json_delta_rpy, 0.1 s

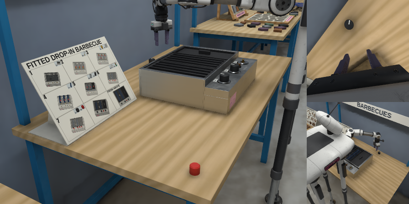R 828 -102 139, -1 0 -100, -52 -85 0, 52. Base. Camera 64 1380 543, 44 -79 -42, -88 -48 -2

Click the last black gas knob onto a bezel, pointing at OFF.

{"arm": {"position": {"x": 18.0, "y": -6.9, "z": -11.6}, "rotation": {"roll": -0.4, "pitch": -0.1, "yaw": -3.9}, "grip": 0.50}}
